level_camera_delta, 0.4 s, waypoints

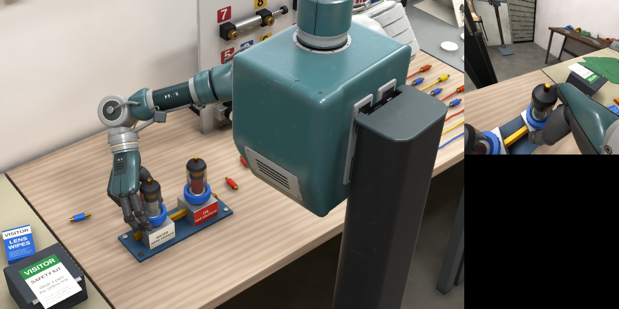R -164 1060 1112, 44 89 -13, -28 0 -96, 71, tips 14 4 124, 24 90 126, 6 90 126, -10 42 58, -22 42 53. Base. Camera 1136, 0 63 78, 100 -1 0

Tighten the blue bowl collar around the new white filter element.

R499498498500398500501t501499500i499500500m500500499r500499507l501498505 B500500500
